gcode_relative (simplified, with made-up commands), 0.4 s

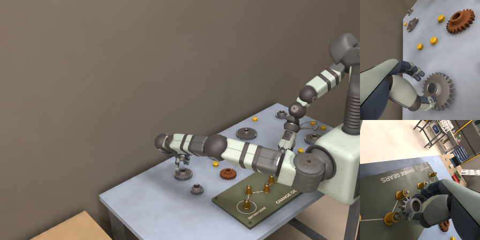R 327 -27 97, 0 0 -100, -25 97 0, 25, tips 13 20 104, 20 57 106, 5 57 105, -8 36 47. L 635 274 52, 0 -1 -100, -30 95 0, 45, tips 13 -10 104, 20 -68 105, 6 -68 106, -8 -33 56. Base. Camera -586 1197 1209, 68 -52 -52, -63 -77 -6

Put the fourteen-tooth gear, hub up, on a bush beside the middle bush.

T1 G91 G1 X-24.3 Y27.9 Z-6.4 A-0.1 B0.2 C0.0 S10.4
T2 G91 G1 X0.0 Y0.4 Z-0.1 A0.0 B0.0 C0.0 S45.5
